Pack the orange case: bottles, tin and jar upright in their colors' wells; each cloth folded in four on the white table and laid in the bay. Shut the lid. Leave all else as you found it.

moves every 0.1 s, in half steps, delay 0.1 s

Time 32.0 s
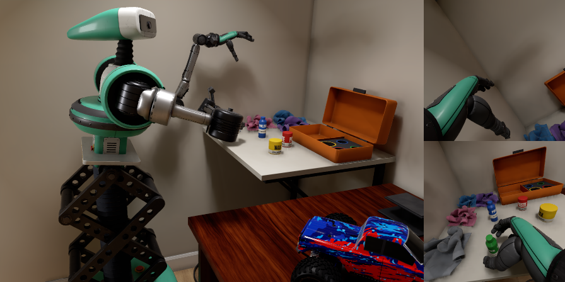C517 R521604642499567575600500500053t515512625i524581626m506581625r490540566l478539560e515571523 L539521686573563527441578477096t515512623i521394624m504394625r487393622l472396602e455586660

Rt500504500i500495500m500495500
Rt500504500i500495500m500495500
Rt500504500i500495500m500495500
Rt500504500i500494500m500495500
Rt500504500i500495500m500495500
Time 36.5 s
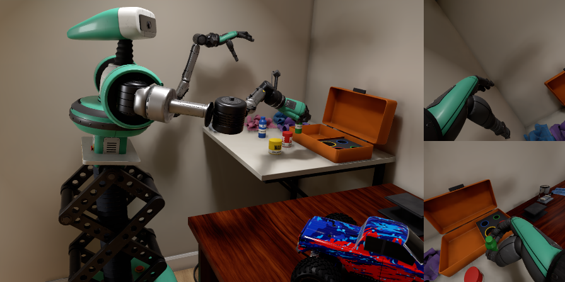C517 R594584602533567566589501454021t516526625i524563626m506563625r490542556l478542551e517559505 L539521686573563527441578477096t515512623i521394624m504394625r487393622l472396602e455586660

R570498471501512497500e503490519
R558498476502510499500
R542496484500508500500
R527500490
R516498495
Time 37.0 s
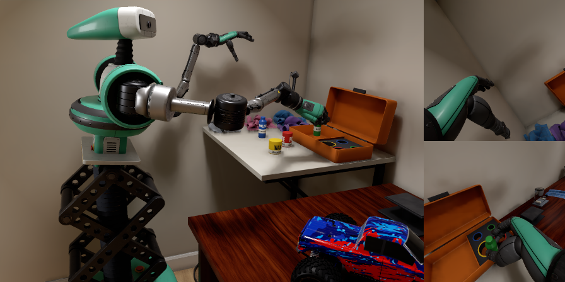C517 R608584597539567564585501448021t516526625i524563626m506563625r490542556l478542551e518557510 L539521686573563527441578477096t515512623i521394624m504394625r487393622l472396602e454586660

hold
hold
R499498498
hold
hold
R498498501
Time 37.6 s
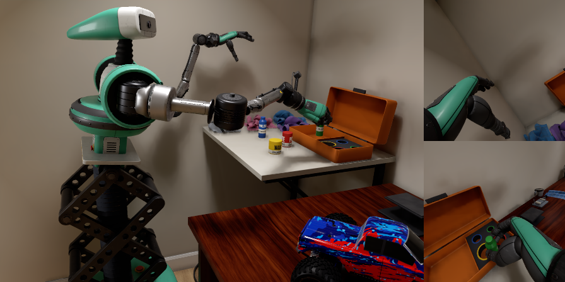C517 R609584596539567563585501447021t516526625i524563626m506563625r490542556l478542551e518557510 L539521686573563527441578477096t515512623i521394624m504394625r487393622l472396602e454585660

L500502500
R498496501e502502499 L500506500e503508501
Re505506497 L500512500e502514503
Re505512497 L500516500e503518505
R502496499e507512496 L501518502e503520508
Re507516496 L500522500e504526509
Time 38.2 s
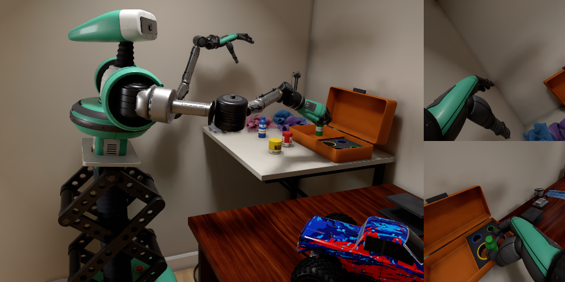C517 R609584596539567563585501447021t516526625i524563626m506563625r490542556l478542551e518558510 L540524686573563527441577477096t515512623i521394624m504394625r487393622l472396602e455588660

R498496501e509520496 L500528500e505530508
Re511522495 L500530500e508534509
R500494500e511524495 L500532500500500500500e509536511
Re513528494 L502536499e509540511
R500494500502500499500e514530496 L500538500e510542512
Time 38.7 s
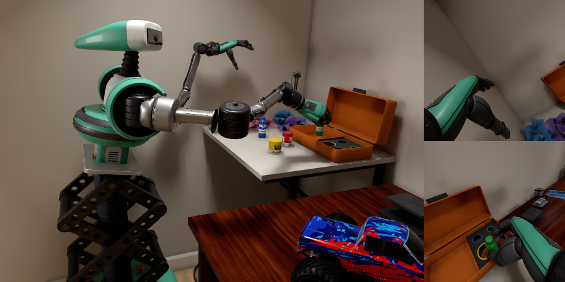C517 R609583596539567563585500447021t516526625i524563626m506563625r490542556l478542551e522565509 L540533686573563527441577477096t515512623i521394624m504394625r487393622l472396602e457599663

R498496501e515532497 L500542500e510546512
Re515532497 L500540500500500500500e512546511
Re516532499 L500542500e512546511
Re516532502 L497544499e510550512
Re516532502 L497544499e512550514
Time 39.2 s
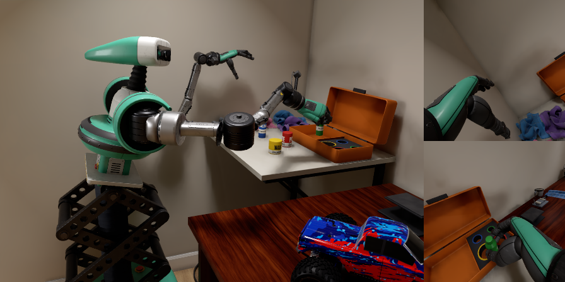C517 R609583596539566564585500447021t516526625i524563626m506563625r490542556l478542551e526574508 L540545686572564527440577477096t515512623i521394624m504394625r487393622l472396602e459613666

R498496501e517534503 L500542500e513548513
Re517534503 L500544500e513548513
Re518534505 L500540500e516546513
Re518534505 L499540498e517546515
R500498500501500502500e517534508 L497538499e520544516
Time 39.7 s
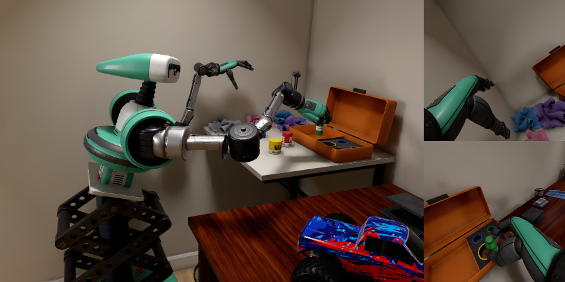C517 R609583596539567563585500447021t516526625i524563626m506563625r490542556l478542551e530584509 L540557686572564527441577477096t515512623i521394624m504394625r487393622l472396602e463626670

R498498501e518534510 L498534501e521542517
R498500501e518536510 L498530501e524538518
Re515532509 L497528499e521534517
Re513526508 L498524497e516530513
Re510520508 L496520498e511524510
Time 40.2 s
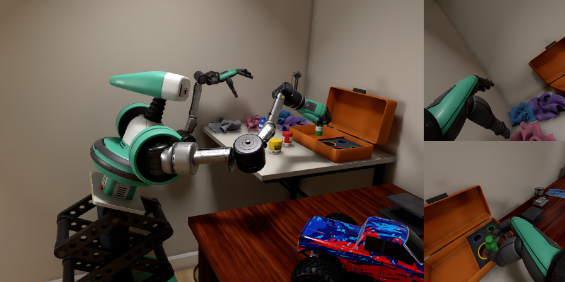C517 R609583596539567564585501447021t516526625i524563626m506563625r490542556l478542551e535592511 L540567686572564527440577477096t515512623i521394624m504394625r487393622l472396602e468636674

R497500499e509518506 L497516499e508522509
Re508516505 L497516502e505518508
R502506506 Le503512508
L498510508500500500500
L498506511
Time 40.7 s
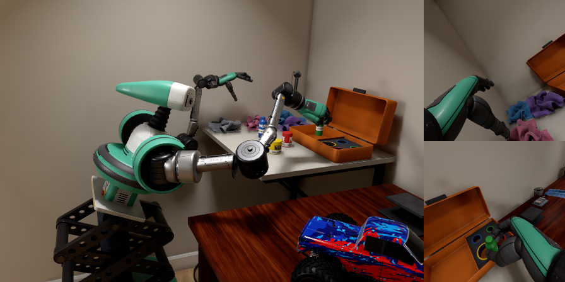C517 R609583595539566564585501447021t516526625i524563626m506563625r490542556l478542551e536596512 L540569684573563527441577478096t515512623i521394624m504394625r487393622l472396602e470639676

hold
L499506513
hold
hold
hold
R499500510 Le514506488
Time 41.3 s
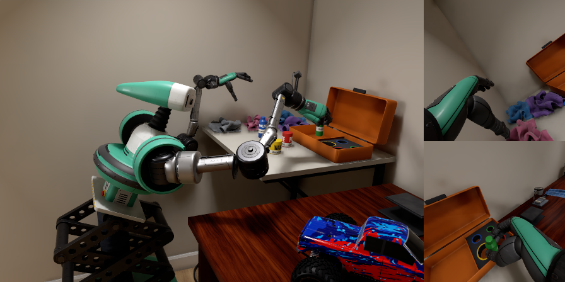C517 R609583595539566564585501447021t516526625i524563626m506563625r490542556l478542551e536596512 L540569684573563527441578478096t515512623i521394624m504394625r487393622l472396602e470640676

Le530510469
L502506506e538510456
Le532506458
hold
hold
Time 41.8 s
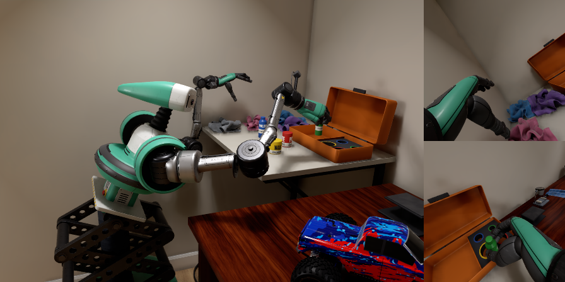C517 R609584597539567564585501447021t516526625i524563626m506563625r490542556l478542551e537596513 L539570686573563527441577478096t515512623i521394624m504394625r487393622l472396602e477641669

Rt501519494i499491497r500501499
hold
hold
R511500498
R522500497500502500500
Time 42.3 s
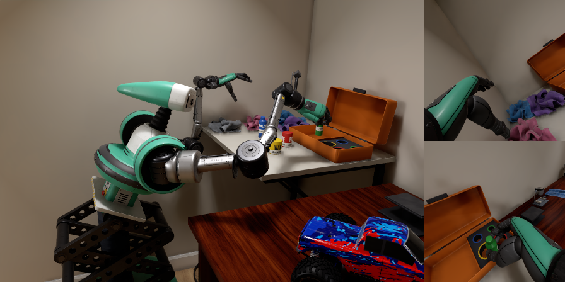C517 R609584596539567564585501447021t515526624i525563626m506563625r490543556l478542551e536596513 L539570686573563527441578478096t515512623i521394624m504394625r487393622l472396602e477641668

R534502497
R544500498
R557500496499502498500
R565500493499504498500
R566502495499504498500
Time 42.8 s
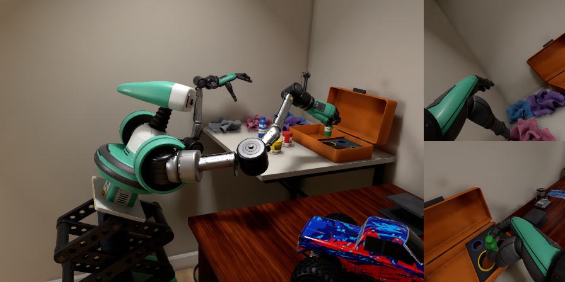C517 R620584596540567563584500446021t515526624i525563626m506563625r490543556l478542551e537595518 L539570686573563527441577478096t515512623i521394624m504394625r487393622l472396602e477641668

R564502496501504497500
R560502497501504497500
R557504496502504499500
R553512497500504500500
R547520498
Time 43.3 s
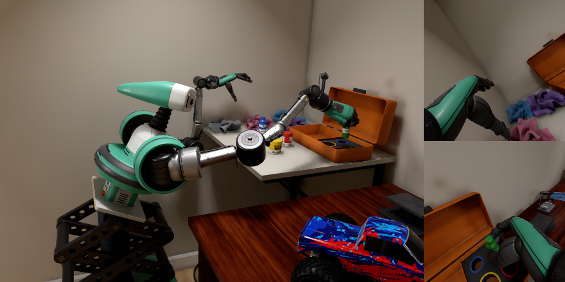C517 R638585595542567562583500444021t515527624i525563626m506563625r490543556l478542551e536591534 L539570686573563527441577478096t515512623i521394624m504394625r487393622l472396602e477641668

R537530498
R528534499501502497500
R519528500
R512518500
R503508501t502518495m499491496
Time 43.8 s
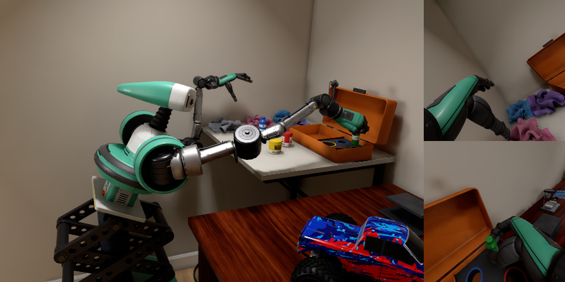C517 R646592595543566561582500443021t515527624i525563626m506563625r490543556l478542551e534591541 L540570686573563527441577478096t515512623i521394624m504394625r487393622l472396602e477641668

hold
hold
hold
hold
R499500498
R500502500
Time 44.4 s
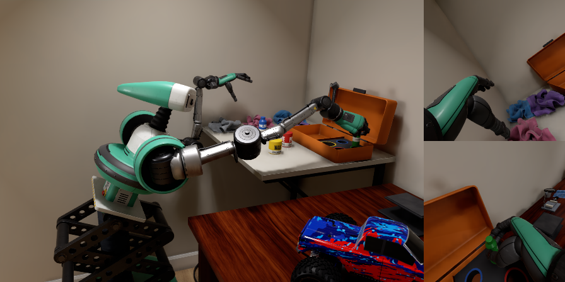C517 R647593595543566561582499442021t516526624i525563626m506563625r490543556l478542551e534591541 L539570686573563527441577478096t515512623i521394624m504394625r487393622l472396602e477641668

R500506500
R498508501
R499510498
R499512498
R500512500
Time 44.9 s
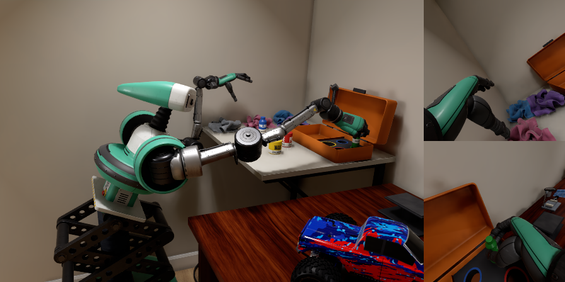C517 R647595595544566561582499442021t516526624i525563626m506563625r490543556l478542551e535594539 L539570686573563527441577478096t515512623i521394624m504394625r487393622l472396602e477641668

R500510500
R498508501
R499510498
R499512498
R500510500
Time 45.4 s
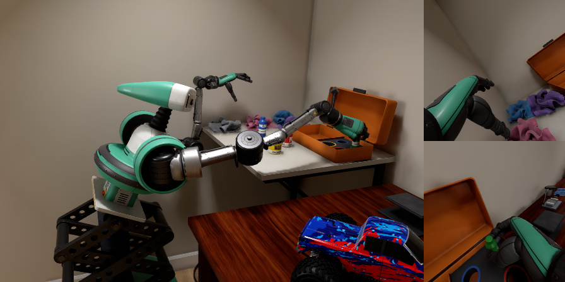C517 R647598595543566561582499442021t516526624i525563626m506563625r490543556l478542551e536596538 L539570686573563527441577478096t515512623i521394624m504394625r487393622l472396602e477641668

R500510500
R498510501
R499510498
R499510498e503498491
R500510500e500502493
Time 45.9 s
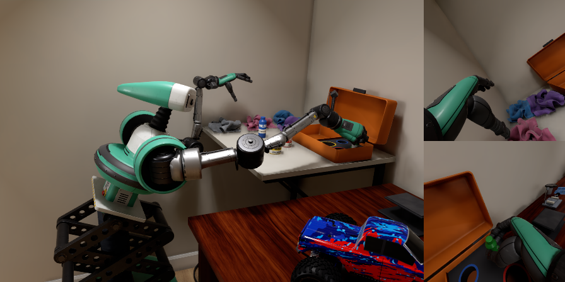C517 R647602595543566561582500442021t516526624i525563626m506563625r490543556l478542551e537598535 L539570686573563527441577478096t515512623i521394624m504394625r487393622l472396602e477641668

R500508500e501504494
R498508501
R499504498
R499502498
hold
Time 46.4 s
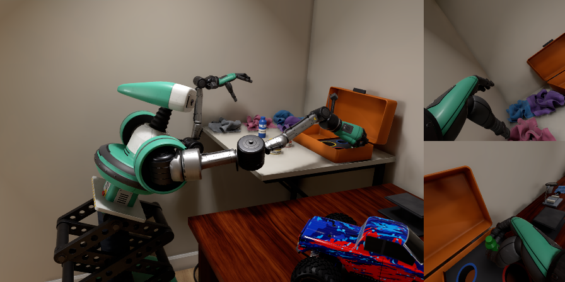C517 R647604595543566561582499442021t516526624i525563626m506563625r490543556l478542551e537598534 L539570686573563527441577478096t515512623i521394624m504394625r487393622l472396602e477641668

hold
Rm500492496
Rt501508498i499496499m500496499
Rt499500500i500501500m500500501
Rt500499500m500501500
Rt500498500i500501500m500502500
Rt500498500i500502500
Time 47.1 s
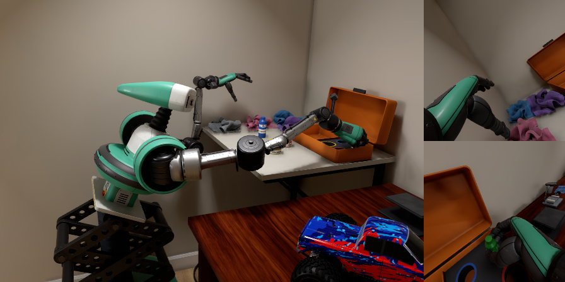C517 R647604595543566561582500442025t516524625i525564626m506564626r490543556l478542551e537599534 L539570686573563527441577478096t515512623i521394624m504394625r487393622l472396602e477641668

Rt500497500i500503500m500503500
Rt499493500i500510500m500510500r500499502l500499502
Ri499510500m500511500r500498506l501498506
Rt499496500r500499504
Rr500499507l501499505
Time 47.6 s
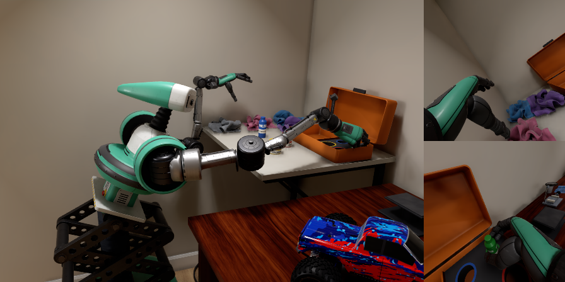C517 R647604595543566561582500442039t516518625i525573626m506573626r490541558l478540553e537599534 L539570686573563527441577478096t515512623i521394624m504394625r487393622l472396602e477641668

Rl501499506
Rr500499504l500500506
Rr500500502l500500506
hold
hold
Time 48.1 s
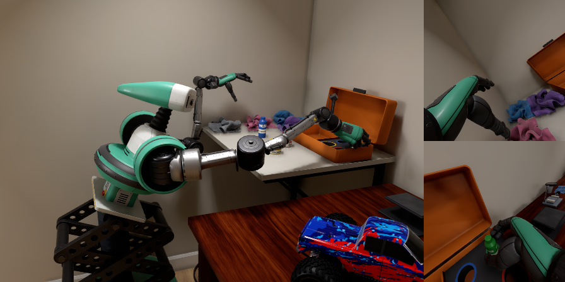C517 R647604595543566561582500442044t515517625i524576626m506576626r490540566l479539562e537599534 L539570686573563527441577478096t515512623i521394624m504394625r487393622l472396602e477641668

R498486497l501500502
R496472491500498500500l501500500
R491456487l501499498
R483448485l500499497
R467442490500496500500l500500498
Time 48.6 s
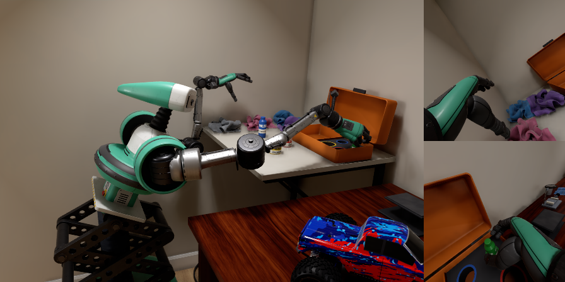C517 R646599593543566561582500443044t515517625i524576626m506576626r490540566l479539564e537596533 L539570686573563527441577478096t515512623i521394624m504394625r487393622l472396602e477641668

R451444494500494500500l500500498
R430446503500492500500
R413452514500490500500
R403462523499488503500l500501499e497498452
R400472530499488503500e495496460
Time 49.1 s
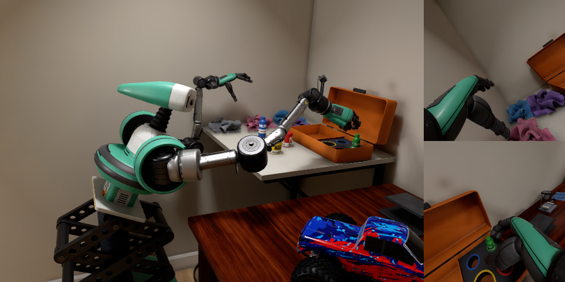C517 R631585593540566563585499448044t515517625i524576626m506576626r490540566l479538561e537595521 L539570686573563527441577478096t515512623i521394624m504394625r487393622l472396602e477641668

R405482534500488500500e497500471
R411494536500486500500l500500499e498506475
R416502540499486503500
R416502543499486503500
R412502548501486502500
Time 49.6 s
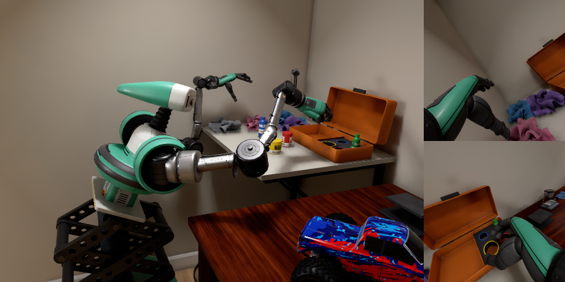C517 R604581602532567567591499458044t515517625i524576626m506576626r490540566l478539560e537596513 L540570686573563527441577478096t515512623i521394624m504394625r487393622l472396602e477641668

R410504552500486500500
R413506557498486501500e500496512
R418508561498486501500
R422506563500486500500
R426508565501486502500
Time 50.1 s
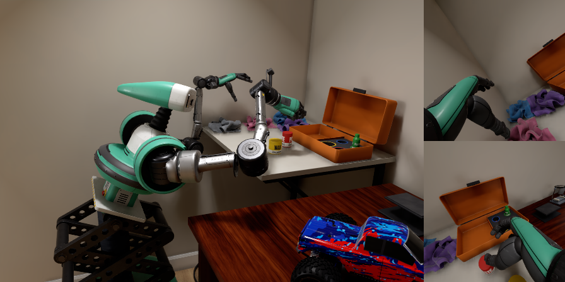C517 R580583617523567570595499470044t515517625i524576626m506576626r490540566l478539559e537596518 L539570686573563527441577478096t515512623i521394624m504394625r487393622l472396602e477641668

R434510567501486502500
R442512572500486500500e499492546
R448514574500486500500
R454518576500488500500
R465522566500492500500
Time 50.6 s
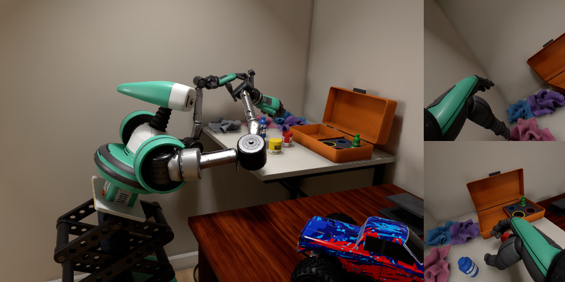C517 R563586636514567573598500482044t515517625i524576626m506576626r490540566l478539559e537595531 L539570686573563527441577478096t515512623i521394624m504394625r487393622l472396602e477641668

R473522554500492500500
R484514537
R489508524500496500500e497496514
hold
hold
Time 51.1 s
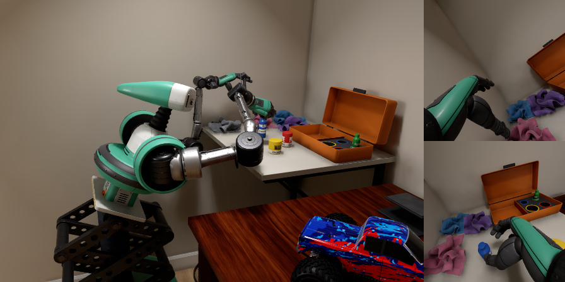C517 R557591647510567573599500487044t515517625i524576626m506576626r490540566l478539559e536595537 L539570686573563527441577478096t515512623i521394624m504394625r487393622l472396602e477641668

hold
hold
R501504504t500498500i500502500m500502500
R503510508t500492500i500508500m500508500
R505518511500502500500t500490500i500510500m500510500
R505524516
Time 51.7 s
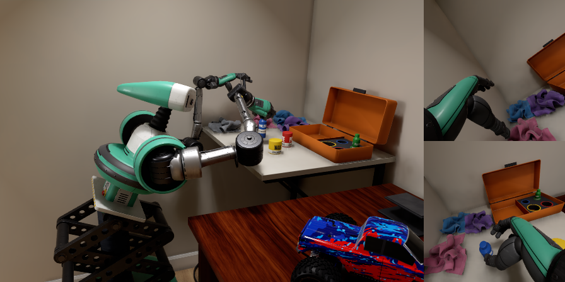C517 R558592648510567573599500487053t515513625i524581626m506581626r490540566l478539559e536596538 L539570686573563527441577478096t515512623i521394624m504394625r487393622l472396602e477641668

R506530520
R506536524t500499500
R505534523
R503526519
R502518513
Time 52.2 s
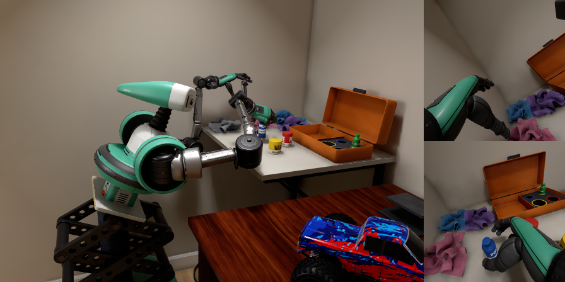C517 R559600653510567573599500486064t515507625i524586626m506587626r490540566l478539559e536600542 L539570686573563527441577478096t515512623i521394624m504394625r487393622l472396602e477641668

R500512507
R499504503
hold
hold
hold
hold
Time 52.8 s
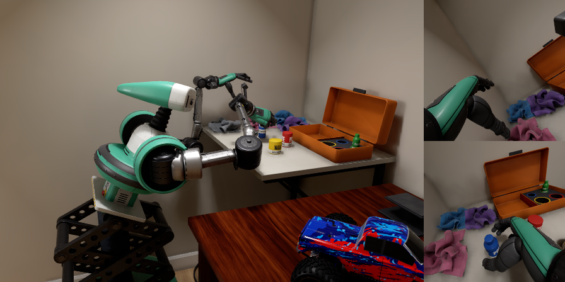C517 R560603655510567573599500486064t515507625i524586626m506587626r490540566l478539559e536601543 L539570686573563527441577478096t515512623i521394624m504394625r487393622l472396602e477641668

hold
hold
R499498498
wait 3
Rt500504500i500497500m500495500
hold
Rt500504500i500497500m500495500
Rt500504500i500496500m500495500
Rt500504500m500495500
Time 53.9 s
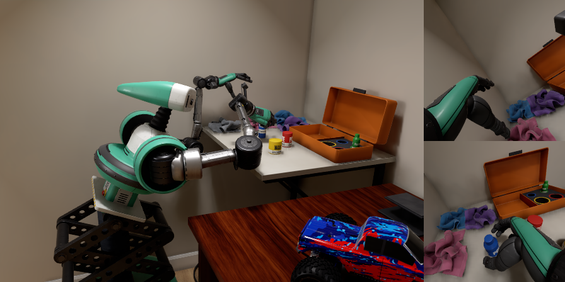C517 R560603655510567573599500486056t515511625i524583626m506581626r490540566l478539559e536601543 L539570686573563527441577478096t515512623i521394624m504394625r487393622l472396602e477641668

Rt500504500i500496500m500494500
Rt500504500i500495500m500494500
Rt500504500i500494500m500494500
Rt500504500i500494500m500494500
Rt500504500i500494500m500494500
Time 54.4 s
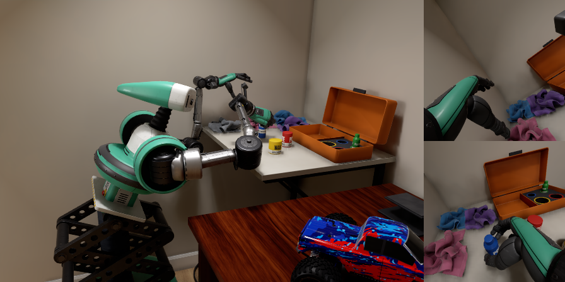C517 R560603655510567573599500486040t515518625i524575626m506571626r490540566l478539559e536601543 L539570686573563527441577478096t515512623i521394624m504394625r487393622l472396602e477641668

Rt500504500i500493500m500494500
Rt500505500i500493500m500494500
Rt500505500i500493500m500497500
Rt500500499i500493499m500500499
Rt500507498i499496498m500496498
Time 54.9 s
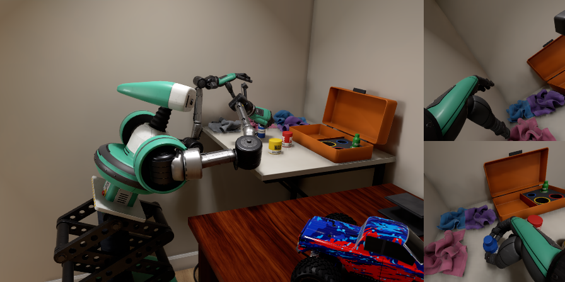C517 R559603655510567573599500486032t515520625i524567626m506566626r490540566l478539559e536601543 L539570686573563527441577478096t515512623i521394624m504394625r487393622l472396602e477641668

Rt501515497i499494498m500493497r500500497l501501498
Rt502521496i499493498m500491497
Ri499492498r500500497l501501497
Ri498491498r500500497
Rm500491497l500500498
Rr500500497l500500498
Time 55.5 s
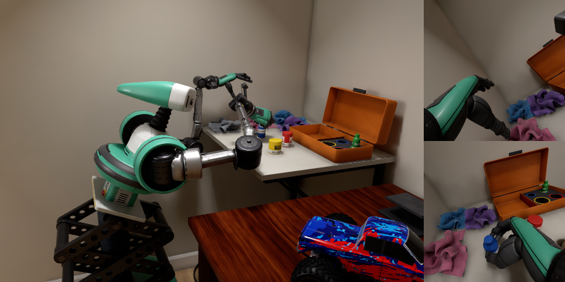C517 R560603655510567573599500486029t515522624i524567626m506565625r490540562l479540556e536601543 L539570686573563527441577478096t515512623i521394624m504394625r487393622l472396602e477641668

hold
Rr500501497l500501498
R500494500
R500484500r500501497l500501498
R499470498e497480502
R501458497e496472501
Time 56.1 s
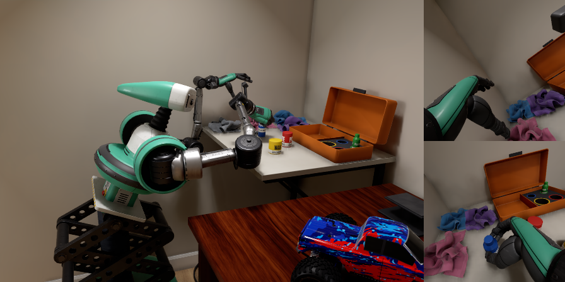C517 R560600655510567573599500486029t515522624i523567626m507565625r490541557l478541552e535599543 L540570686573563527441577478096t515512623i521394624m504394625r487393622l472396602e477641668

R507452496502502499500r500501499l500501498
R512454492502504499500
R519458485502506499500
R530464476503508501500
R542470465503510501500
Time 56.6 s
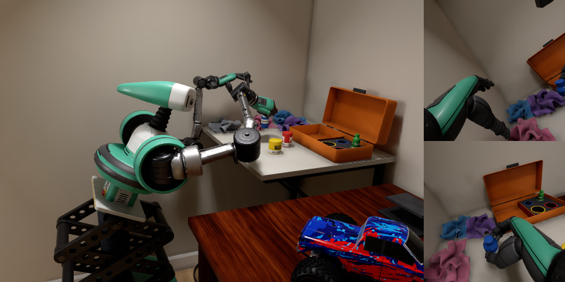C517 R563590653513566574599500483029t515522624i523567626m507565625r490542556l478542551e534594544 L539570686573563527441577478096t515512623i521394624m504394625r487393622l472396602e477641668

R553474456502512499500
R559478452503512498500
R563484449503512498500e506496470
R562488452502512499500e504494469
R559492454502512499500
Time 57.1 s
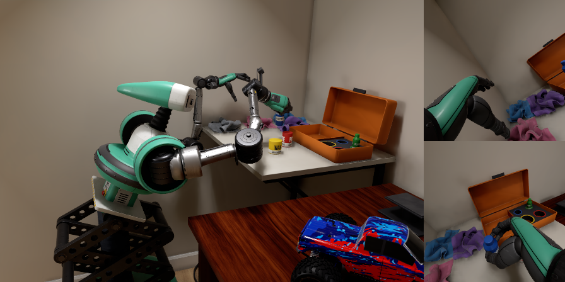C517 R581584640522564573596500472029t515522624i523567626m507565625r490542556l478542551e536593536 L540570686573563527441577478096t515512623i521394624m504394625r487393622l472396602e477641668

R557496460502512499500
R557500463502512499500
R556500466502512499500
R558502464503514498500
R558502464503514498500
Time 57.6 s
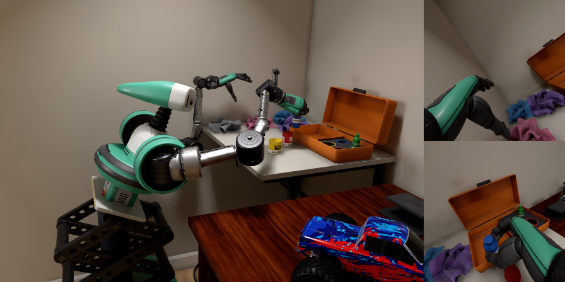C517 R595584631530563572593499462029t515522624i523567626m507565625r490542556l478542551e536594533 L539570686573563527441577478096t515512623i521394624m504394625r487393622l472396602e477641668

R559502466503512498500
R557502467502512499500
R559504469502514499500e498494501
R559504469503514498500
R559504469503512498500
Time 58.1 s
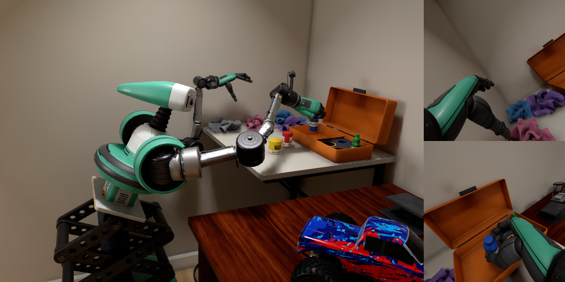C517 R614585622540561569587500450029t515522624i523567626m507565625r490542556l478542551e537594533 L539570686573563527441577478096t515512623i521394624m504394625r487393622l472396602e477641668

R558506472502512499500
R558506472502514499500
R559508473502514499500
R557514474502514499500
R552518478500512500500
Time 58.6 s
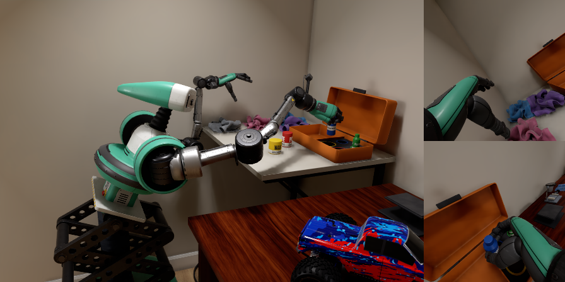C517 R629587615547560565581500441029t515522624i523567626m507565625r490542556l478542551e536594537 L539570686573563527441577478096t515512623i521394624m504394625r487393622l472396602e477641668

R541518483499510498500
R528514489
R517510493t501517496i500491497m499490496r499501500
R509506496
hold
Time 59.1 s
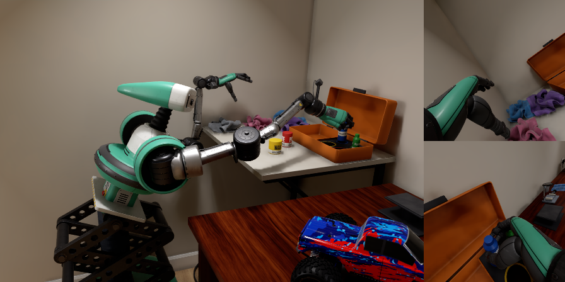C517 R638591612551560562578500437029t515522624i524566625m506565625r490543556l478542550e534593544 L539570686573563527441577478096t515512623i521394624m504394625r487393622l472396602e477641668

hold
hold
R499500498
R500502500
R501504502499500503500
R501506502
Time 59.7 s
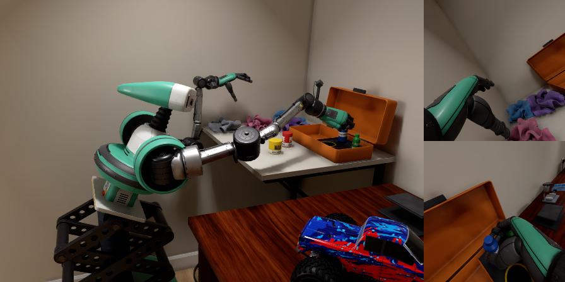C517 R639593612550560562578500437029t515522624i525566625m506565625r490543556l478542550e534594545 L539570686573563527441577478096t515512623i521394624m504394625r487393622l472396602e477641668

R501506502497500502500
R501508502497500502500
R499508503
R500510500498500501500
R502510499497500502500
